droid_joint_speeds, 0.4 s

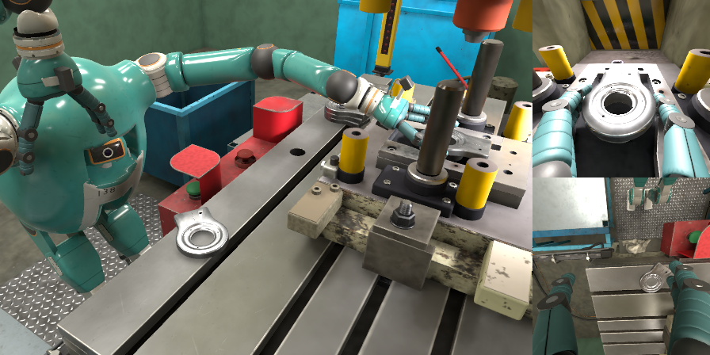R joints 5 139 57 96 -40 105 138, 370 -236 227, 0 0 -100, 0 100 0, 126, tips 0 -75 146, 12 74 147, -12 74 147. L joints 115 58 -77 64 -141 41 -32, 861 271 155, 96 8 -28, 6 -100 -8, 92, tips 0 55 152, 12 -50 152, -12 -59 150. Torso joints 392. Camera 939 -563 551, -43 71 -56, 85 52 1

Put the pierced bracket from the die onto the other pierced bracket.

[0.00, 0.00, 0.00, 0.00, 0.00, 0.00, 0.00, 0.00, 0.000, 0.000, 0.000, 0.000, 0.000, 0.000, 0.000, 0.000, 0.000, 0.00, 0.01, 0.00, 0.00, 0.01, -0.02, -0.02, 0.67, 0.000, -0.039, 0.002, 0.000, 0.053, -0.005, 0.000, 0.005, 0.001, 0.000]
